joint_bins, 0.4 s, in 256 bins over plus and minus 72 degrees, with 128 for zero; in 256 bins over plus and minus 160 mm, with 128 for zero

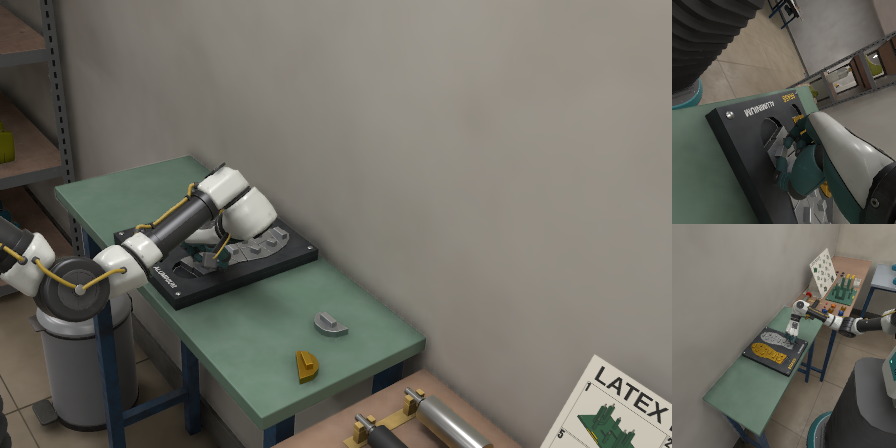R joints 27 33 81 79 -99 -98, 494 -314 34, 30 18 -94, -18 97 13, 7, tips 17 31 107, 18 61 109, 7 45 62, -10 43 56, -22 42 50. Torso joints 458. Base. Camera -339 -1183 829, 71 49 -50, 60 -80 7

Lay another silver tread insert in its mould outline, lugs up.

129 129 130 130 127 130 42 127 124 128 127 135 128 128 128 132 128 128 131 128 126 130 128 128 128 128
